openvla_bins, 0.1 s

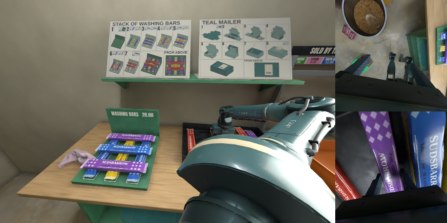R 314 188 680, 0 90 45, 98 8 -16, 49. L -454 155 17, 0 90 44, 57 -36 74, 110. Base. Head -55 26. Camera 508, 0 -90 -44

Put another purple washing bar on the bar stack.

128 128 128 128 128 128 16 128 128 128 128 128 128 255 128 128 128 128 128
